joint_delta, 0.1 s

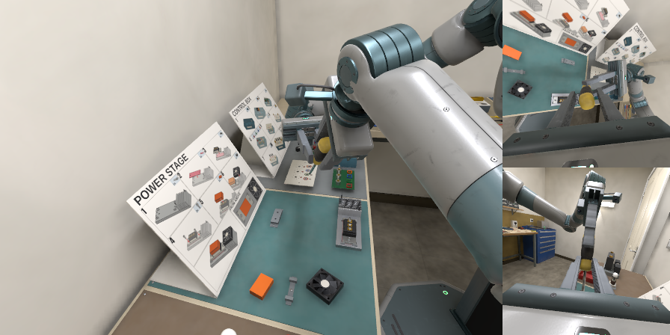R joints 37 39 -45 105 -54 48 -70, 552 -21 267, -1 100 -6, 100 1 2, 27. L joints 62 33 -51 116 -93 81 73, 549 12 295, 3 -65 -76, -1 -76 65, 52. Torso joints 836. Camera 679 486 556, 5 -86 -51, -99 1 -10

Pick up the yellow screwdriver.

R500500500500500500500489 L499500499500498499500500
